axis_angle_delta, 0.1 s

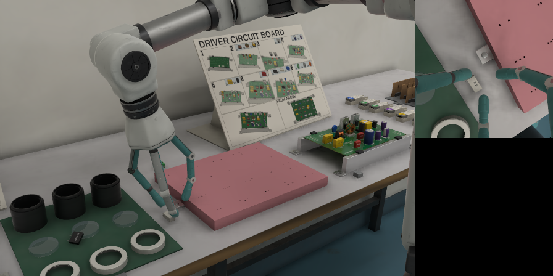R 460 -160 28, -10 -24 -97, -99 -11 13, 39, tips 0 -26 200, 22 13 200, -22 13 200. Base. Camera 47 425 457, 46 -80 -38, -87 -50 0

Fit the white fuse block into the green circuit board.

position: 0.0 0.0 -1.4; gripper: 3.8; thumb: 0.0 0.2 0.0; index: -0.1 -0.1 0.0; middle: 0.1 -0.1 0.0
base: 0.0 0.0 0.0
